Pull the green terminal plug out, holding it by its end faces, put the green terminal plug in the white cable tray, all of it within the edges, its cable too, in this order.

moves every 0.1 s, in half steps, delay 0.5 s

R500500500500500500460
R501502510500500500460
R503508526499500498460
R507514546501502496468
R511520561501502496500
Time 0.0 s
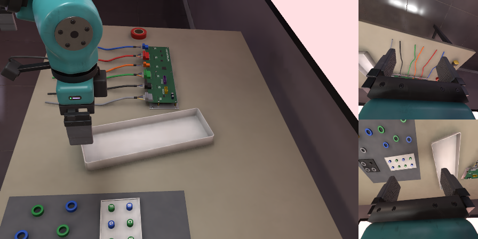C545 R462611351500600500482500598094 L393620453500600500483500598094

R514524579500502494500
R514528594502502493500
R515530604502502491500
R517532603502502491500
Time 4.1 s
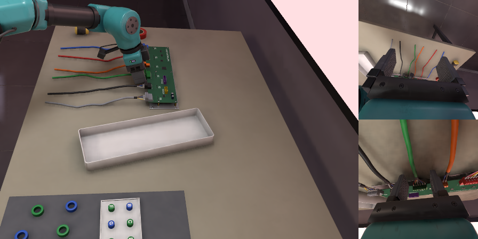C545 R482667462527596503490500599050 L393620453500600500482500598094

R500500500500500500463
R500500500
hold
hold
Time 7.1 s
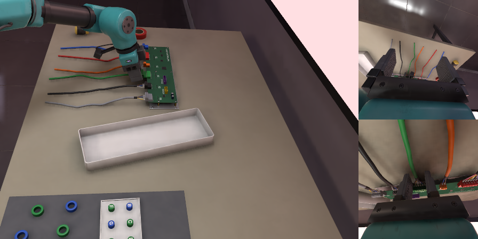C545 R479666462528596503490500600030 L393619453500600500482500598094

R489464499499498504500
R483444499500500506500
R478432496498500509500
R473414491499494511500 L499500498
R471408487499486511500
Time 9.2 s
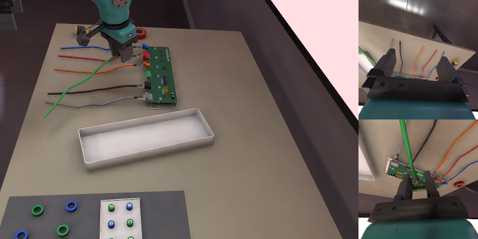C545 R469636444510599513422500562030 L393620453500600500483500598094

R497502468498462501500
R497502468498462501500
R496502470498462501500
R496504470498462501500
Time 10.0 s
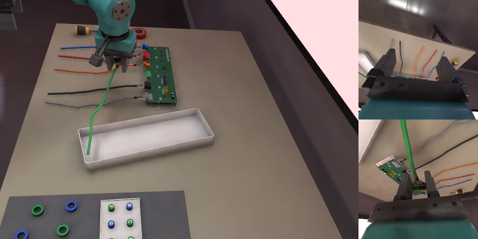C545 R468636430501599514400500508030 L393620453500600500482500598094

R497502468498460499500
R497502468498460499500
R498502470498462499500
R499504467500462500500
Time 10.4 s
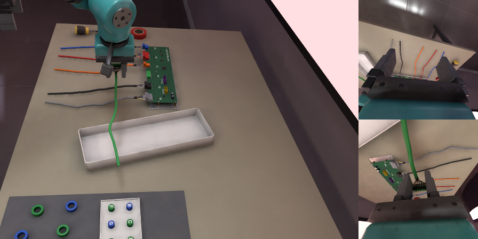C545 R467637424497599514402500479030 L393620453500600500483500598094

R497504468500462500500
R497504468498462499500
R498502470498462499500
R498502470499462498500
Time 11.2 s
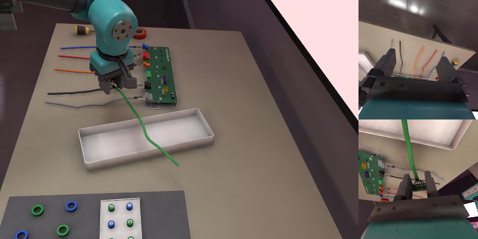C545 R466638410492599508430500428030 L393620453500600500482500598094

R498502470499462498500
R498502470499462498500
R499504469499462498500
R498502470500462500500
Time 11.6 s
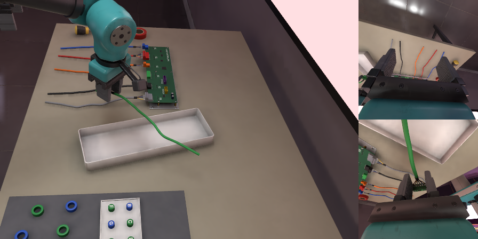C545 R465639404491599505450500413030 L393620453500600500482500598094

R497502468500460500500
R499502467499462498500
R498504471499464498500
R499502473499466498500
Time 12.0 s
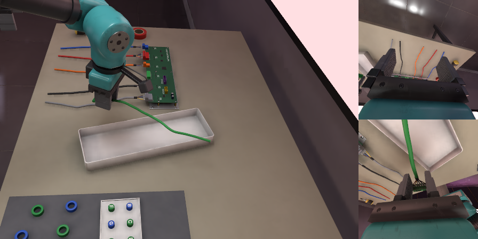C545 R465640397491600503478501402030 L393620453500600500482500598094

R500502477499472498500
R498502480499476498500
R499500484500480500500
R499500488500484500500
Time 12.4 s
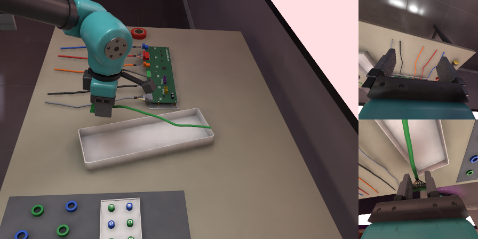C545 R464640389491600500510500400030 L393620453500600500482500598094

R500502494
hold
hold
hold
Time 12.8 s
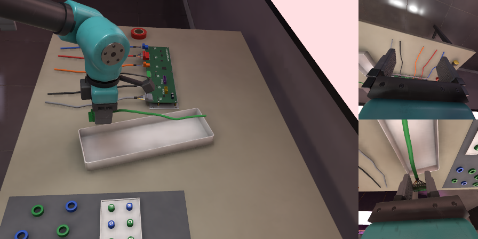C545 R464641384493600498530500405030 L393620453500600500482500598094

hold
hold
hold
hold
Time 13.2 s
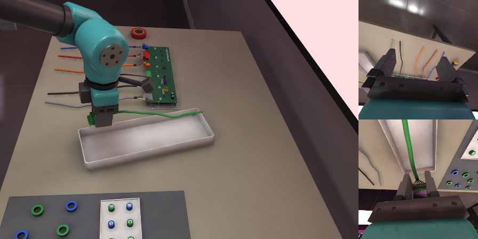C545 R464641383493600498535500406030 L393620453500600500482500598094

hold
R498516499
R496532499
R494548502
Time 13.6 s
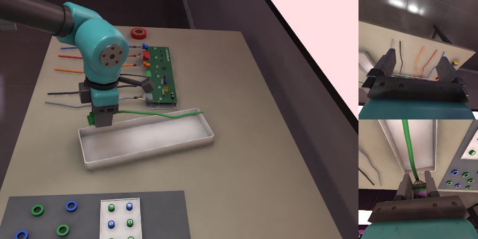C545 R464641383493600498535500406030 L393620453500600500482500598094

R494556502501500498500
R498564501
R500562500
R500560500
R500550500
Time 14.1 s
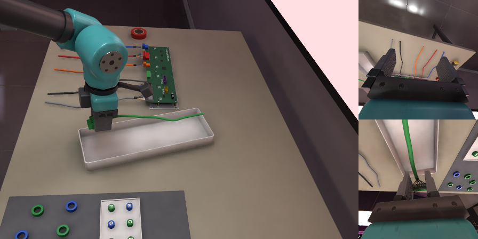C545 R464645383493600498535500406030 L393620453500600500482500598094

R500540500
R500530500
R500520500
R500514500
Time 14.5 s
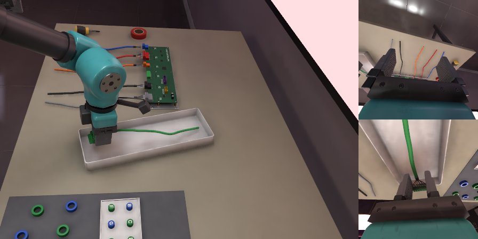C545 R463660383494600498535500406030 L393620453500600500482500598094

hold
hold
hold
R500500500500500500519
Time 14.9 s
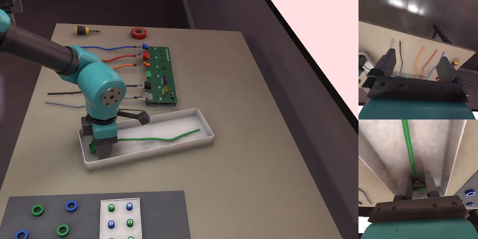C545 R463667383494600498535500406030 L393620453500600500482500598094

hold
hold
hold
R500496500
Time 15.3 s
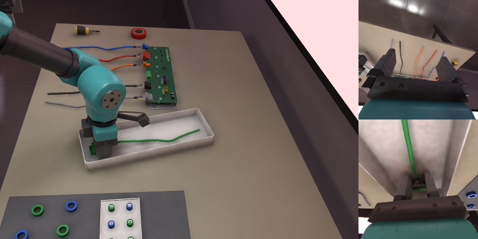C545 R463668383494600498535500406030 L393620453500600500482500598094

R500490500
R501478502
R500462500
R500444500
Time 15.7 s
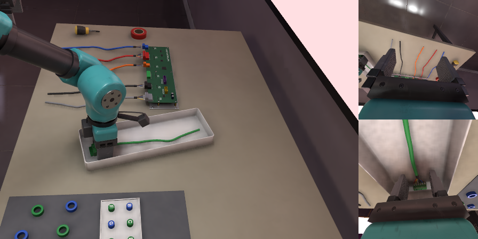C545 R463668383494600498535500406049 L393620453500600500482500598094

R502432499
R502432501
R502438501
R502450501
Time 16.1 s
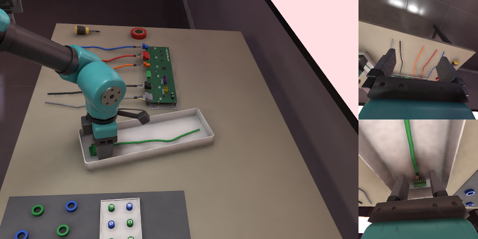C545 R463665383494600498535500406049 L393620453500600500482500598094

R502460499
R502474499
hold
hold
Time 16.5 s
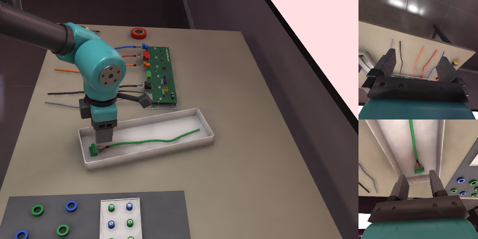C545 R463649383494600498535500406049 L393620453500600500482500598094

hold
R500500500
hold
hold
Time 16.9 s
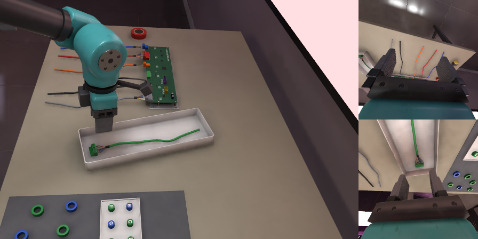C545 R464643383494600498535500406049 L393620453500600500482500598094

hold
hold
hold
hold
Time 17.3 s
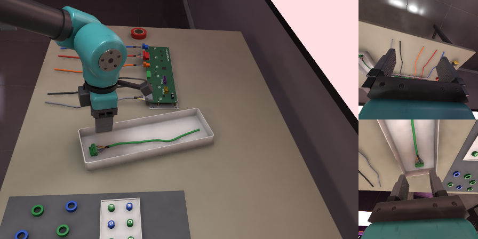C545 R464643383494600498535500406049 L393620453500600500482500598094

hold
hold
hold
hold
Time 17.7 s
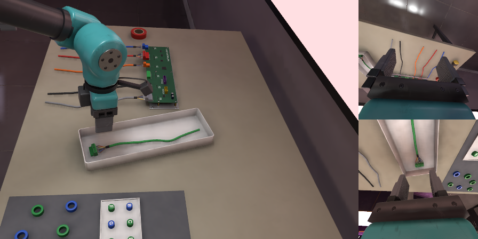C545 R464643383494600498535500406049 L393620453500600500482500598094

done
